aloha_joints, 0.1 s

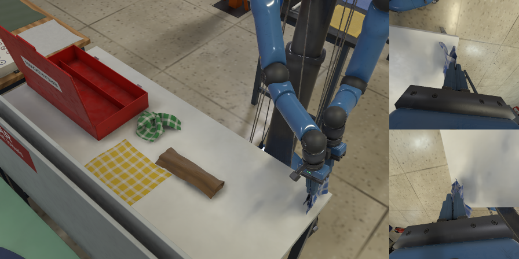R joints -33 34 60 8 -85 -123, 557 134 140, 6 21 -98, -40 -89 -21, 7. L joints -13 1 111 -11 -103 -15, 463 172 154, 18 16 -97, 39 89 22, 3. Torso joints 826. Base. Camera 1490 -24 1305, -66 -20 -72, -31 95 3
[-0.227, 0.013, 1.934, -0.200, -1.797, -0.258, 0.04, -0.579, 0.598, 1.047, 0.143, -1.483, -2.146, 0.07, 0.826, 0.000, 0.000, 0.000]

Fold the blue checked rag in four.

[-0.282, 0.004, 1.943, -0.209, -1.808, -0.206, 0.00, -0.560, 0.540, 1.145, 0.145, -1.525, -2.158, 0.07, 0.826, 0.000, 0.000, 0.000]
